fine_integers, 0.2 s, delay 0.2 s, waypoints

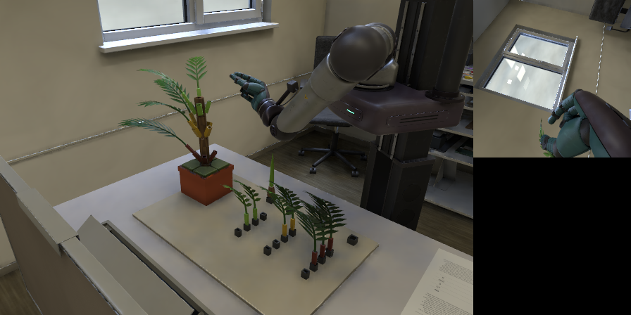R 391 -180 397, 73 -53 43, -56 -83 -6, 10, tips 15 29 125, 15 64 125, 7 43 74, -10 40 66, -22 39 60. Base. Camera 666 879 673, -22 -86 -45, -97 25 -1
39067,-17964,39683,13778,-4909,22320,988,1548,2906,12465,1546,6444,12513,664,4343,7428,-1022,3997,6594,-2158,3927,5958,0,0,0

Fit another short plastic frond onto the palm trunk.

41050,-12320,32950,20739,-2589,18420,925,1568,2939,12368,1537,6345,12504,653,4363,7258,-1026,3990,6596,-2110,3937,5910,-23,-69,-11
